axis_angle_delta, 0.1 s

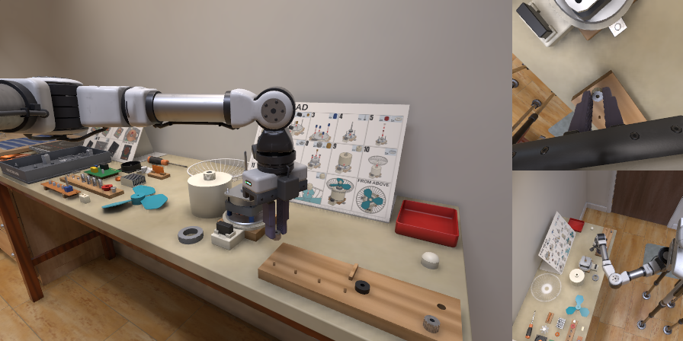R 717 -98 869, 1 0 -100, 92 -40 1, 16. Base. Camera 314 -320 1140, 79 52 -32, 54 -84 -3

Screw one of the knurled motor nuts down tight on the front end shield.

position: 0.3 2.5 1.4; rotation: 0.00 0.05 1.00 9.5; gripper: 0.0
base: 0.0 0.0 0.0
